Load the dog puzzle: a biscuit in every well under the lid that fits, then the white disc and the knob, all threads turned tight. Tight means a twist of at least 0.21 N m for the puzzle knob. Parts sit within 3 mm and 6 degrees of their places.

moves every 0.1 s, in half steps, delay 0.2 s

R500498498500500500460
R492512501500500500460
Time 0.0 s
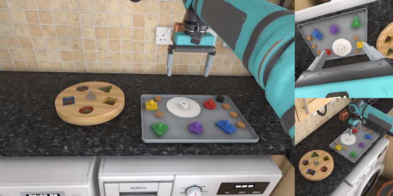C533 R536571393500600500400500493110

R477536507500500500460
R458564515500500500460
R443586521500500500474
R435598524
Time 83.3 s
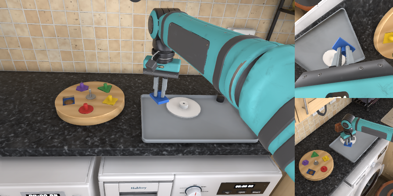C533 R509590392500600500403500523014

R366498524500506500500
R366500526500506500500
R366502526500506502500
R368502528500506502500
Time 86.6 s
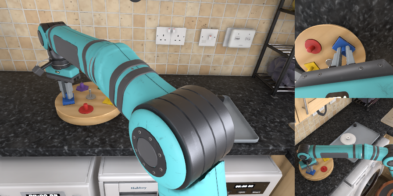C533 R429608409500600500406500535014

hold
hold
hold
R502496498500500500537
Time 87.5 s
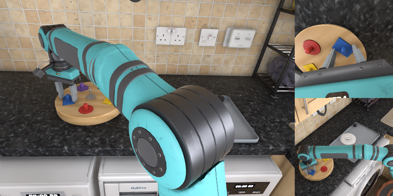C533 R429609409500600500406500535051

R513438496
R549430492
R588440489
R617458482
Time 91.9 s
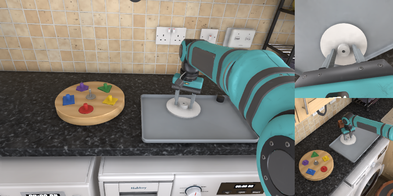C533 R544617416500600500406500535051

hold
hold
hold
R498492498
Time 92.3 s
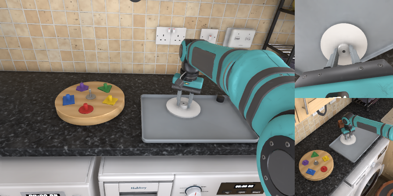C533 R544617416500600500406500534033

R496466498
R487438494500500500490
R451430486
R410440477
R381456467
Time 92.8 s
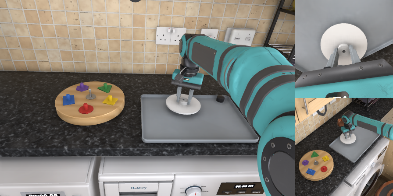C533 R541609415500600500406500535033

R372466462
R370474458
R368478458
R368480462
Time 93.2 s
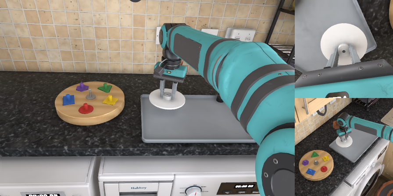C533 R516602408501600500406501535033

R367480466
R366480471
R364480477500500502500
R364478493
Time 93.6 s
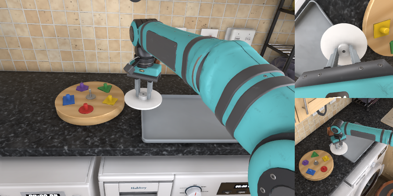C533 R495600403501600500406501534033

R366478510
R373478535
R379480552
R385484564
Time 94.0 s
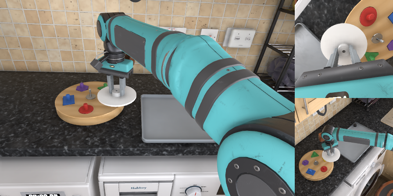C533 R471596404501600500406501534033

R396492562
R418506546
R444518527
R470516510
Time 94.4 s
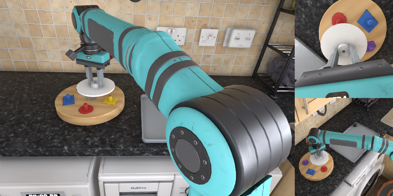C533 R452595415501600500406501534033

hold
hold
hold
hold
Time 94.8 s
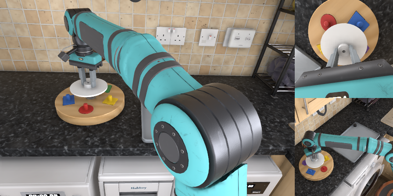C533 R448597416500600500406500535033

hold
R504498499
hold
R504496497
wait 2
R502496498
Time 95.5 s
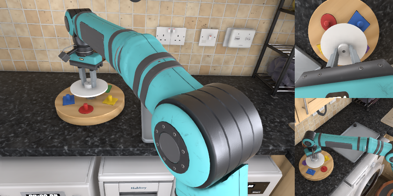C533 R448598416500600500406500535033

hold
R502498498
R502502498
R502506498
R502508498
R504510499
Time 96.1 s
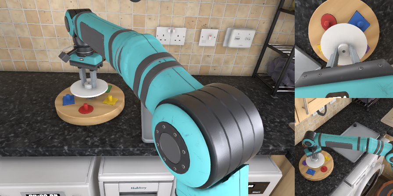C533 R448598416500600500406500535033

R504510499
R502510498
R502510498
R502510498
